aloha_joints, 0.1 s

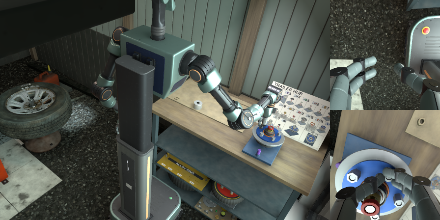R joints 13 41 83 40 -98 -31, 469 -493 990, 0 0 -100, 90 44 0, 3, tips 0 -9 144, 12 4 144, -12 19 148. L joints -32 8 72 0 -41 89, 104 330 659, -2 12 -99, -8 -99 -12, 30, tips 0 24 145, 12 -23 147, -12 -23 147. Torso joints 886. Base. Camera -889 -731 2028, 64 45 -62, 61 -79 6
[-0.563, 0.145, 1.265, 0.003, -0.722, 1.562, 0.23, 0.000, 0.024, 0.145, 0.012, -0.023, 0.147, -0.012, -0.023, 0.147, 0.229, 0.711, 1.448, 0.693, -1.705, -0.539, 0.02, 0.000, -0.009, 0.144, 0.012, 0.004, 0.144, -0.012, 0.019, 0.148, 0.886, 0.000, 0.000, 0.000]

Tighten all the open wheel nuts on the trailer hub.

[-0.563, 0.145, 1.264, 0.003, -0.722, 1.562, 0.24, 0.000, 0.024, 0.146, 0.012, -0.023, 0.147, -0.012, -0.023, 0.147, 0.235, 0.718, 1.450, 0.702, -1.714, -0.538, 0.05, 0.000, -0.011, 0.144, 0.012, 0.008, 0.144, -0.012, 0.018, 0.147, 0.886, 0.000, 0.000, 0.000]
